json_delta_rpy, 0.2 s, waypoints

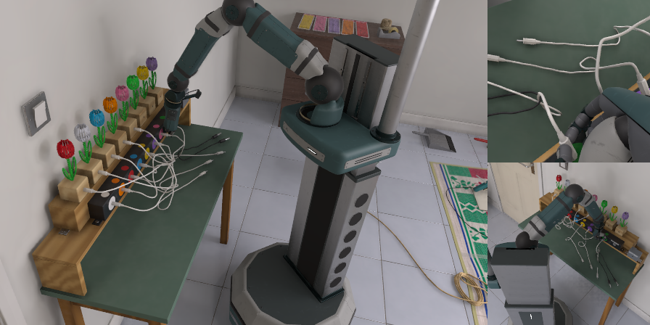R 369 -478 163, -15 -69 -70, 46 58 -67, 0, tips 19 35 107, 19 55 109, 7 45 63. Base. Camera 878 855 1040, -44 -68 -59, -86 50 7

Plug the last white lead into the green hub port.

{"arm": {"position": {"x": -1.4, "y": 1.5, "z": 0.8}, "rotation": {"roll": 0.0, "pitch": 0.1, "yaw": 0.0}, "thumb": {"thumb_x": 2.5, "thumb_y": 27.2, "thumb_z": -21.2}, "index": {"index_x": 5.7, "index_y": -25.2, "index_z": -22.4}, "middle": {"middle_x": 0.0, "middle_y": -0.6, "middle_z": 0.4}}, "base": {"forward": -0.3, "left": 0.0, "turn_left": 0.0}}
